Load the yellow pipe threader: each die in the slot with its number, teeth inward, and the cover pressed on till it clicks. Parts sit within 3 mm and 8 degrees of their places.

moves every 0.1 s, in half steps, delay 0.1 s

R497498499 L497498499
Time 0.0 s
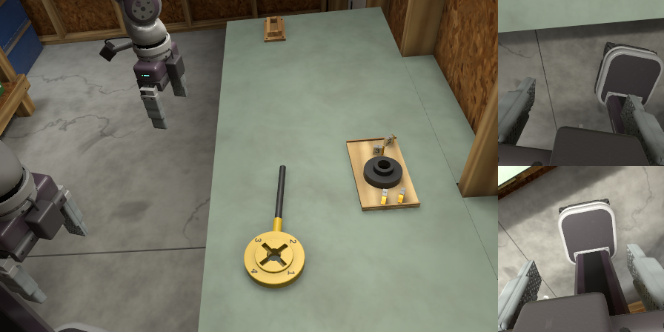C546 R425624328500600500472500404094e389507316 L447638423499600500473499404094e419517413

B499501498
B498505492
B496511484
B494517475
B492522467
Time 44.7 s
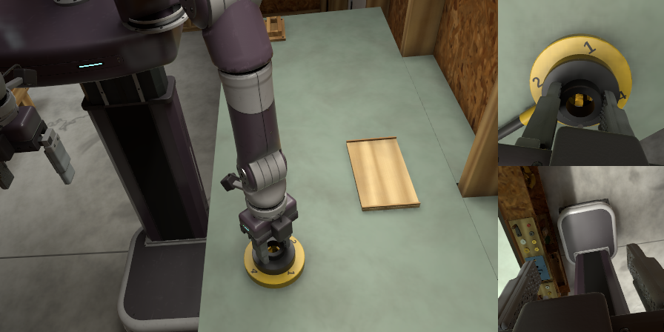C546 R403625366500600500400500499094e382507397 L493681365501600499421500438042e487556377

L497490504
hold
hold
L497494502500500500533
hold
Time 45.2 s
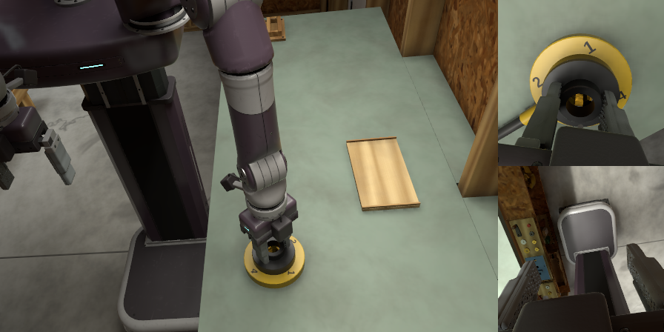C546 R403624366500600500400500499094e382507397 L493681365501600500422500438042e486555377

L498488501
L499480503
L495454507
L490426515
L483408528
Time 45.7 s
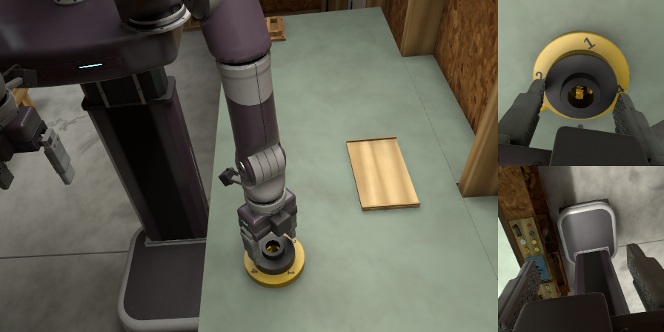C546 R403624366500600500400500499094e382507397 L493676365501600500422500438075e486551378

L476406539
L473418542
L476434539
L483458528
L490478515
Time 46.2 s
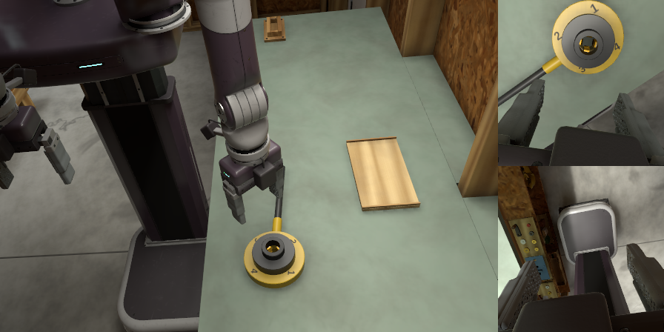C546 R403624366500600500400500499094e382507397 L488655374501600499422500438075e481529386

L495492507
L496496505
hold
hold
hold
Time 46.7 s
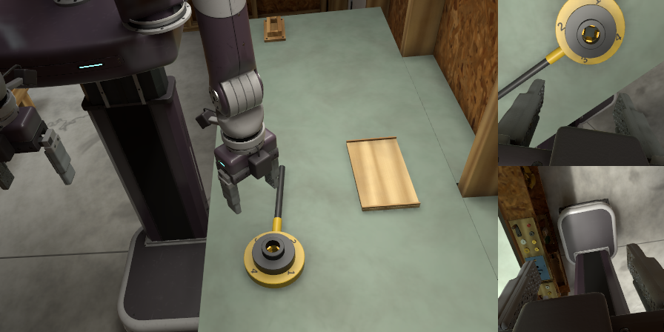C546 R403624366500600500400500499094e382507397 L487653376500600500422500438075e480527387

hold
hold
hold
hold
hold
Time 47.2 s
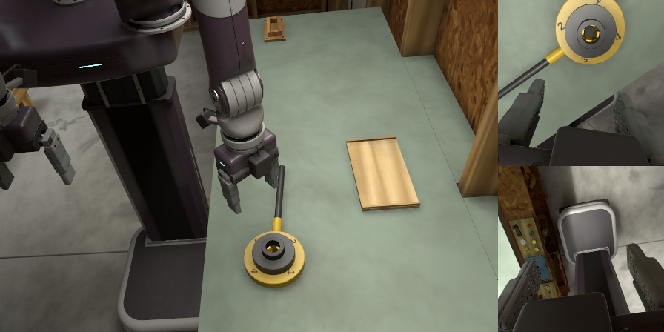C546 R403624366500600500400500499094e382507397 L487653376500600500422500438075e480527387

done
